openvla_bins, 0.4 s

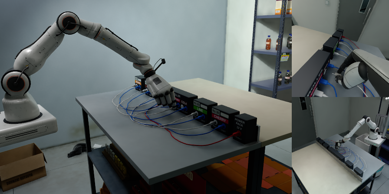R 139 49 1379, 37 82 43, 38 29 -88, 0, tips 21 52 176, 23 81 178, 10 64 89, -14 61 79, -31 60 72. Base. Camera 492, -4 -96 -28

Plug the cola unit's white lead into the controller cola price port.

130 129 129 128 128 128 0 128 123 130 127 134 129 128 128 129 128 128 129 128 127 129 128 128 128
